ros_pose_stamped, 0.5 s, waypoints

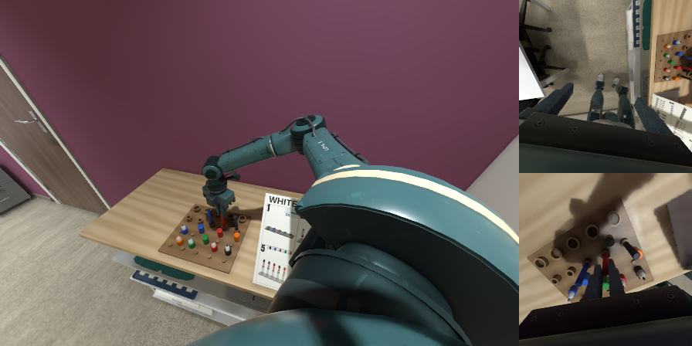R 473 -333 109, 0 0 -100, -99 -11 0, 12. L 393 140 443, 0 0 -100, 0 -100 0, 110. Base. Head -52 36. Camera 83 -69 623, 50 -64 -59, -79 -62 0
right_pose: {position: {x: 0.4727, y: -0.3332, z: 0.1089}, orientation: {x: -0.744, y: 0.669, z: -0.001, w: 0.002}}
right_gripper: {position: 0.0116}
left_pose: {position: {x: 0.3930, y: 0.1397, z: 0.4428}, orientation: {x: 1.000, y: 0.001, z: 0.000, w: 0.000}}
left_gripper: {position: 0.1100}
base: {forward: 0.0000, left: 0.0000, turn_left: 0.000}
head: {pan: -0.907, tilt: 0.629}

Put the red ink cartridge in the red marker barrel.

right_pose: {position: {x: 0.4346, y: -0.3756, z: 0.1913}, orientation: {x: -0.743, y: 0.669, z: -0.001, w: 0.003}}
right_gripper: {position: 0.0078}
left_pose: {position: {x: 0.3928, y: 0.1398, z: 0.4429}, orientation: {x: 1.000, y: 0.001, z: 0.001, w: 0.000}}
base: {forward: 0.0000, left: 0.0001, turn_left: 0.000}
